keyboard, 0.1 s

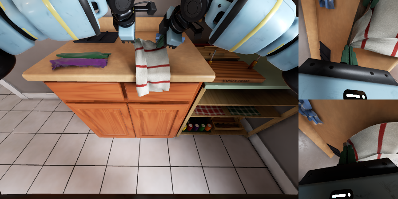R 46 166 474, -37 70 61, 0 66 -75, 2. L -71 153 487, 3 73 69, -2 69 -72, 2. Base. Head 0 49. Camera 1156, 0 75 66, 100 0 0

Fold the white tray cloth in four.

R> f1 w3 z2 L> f2 w3 x2
